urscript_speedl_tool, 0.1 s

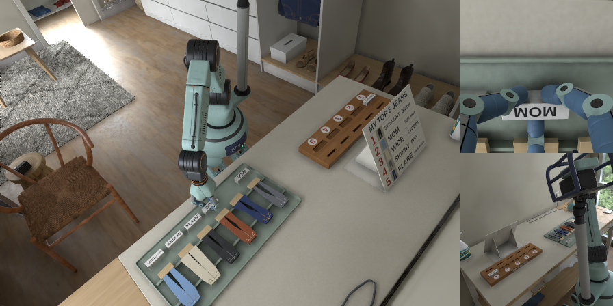R -231 972 628, 0 100 0, 96 0 28, 23, tips 0 -18 146, 15 6 145, -21 12 148. Base. Camera 1001, -11 74 66, 99 15 0

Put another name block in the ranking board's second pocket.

speedl(in_tool([0.000, 0.000, -0.054, 0.00, 0.00, 0.00]), a=5)
rq_move(240)
set_thumb([0.000, 0.000, 0.000])
set_index([0.006, 0.012, 0.008])
set_middle([0.000, 0.000, 0.000])
set_base([0.000, 0.000, 0.00])
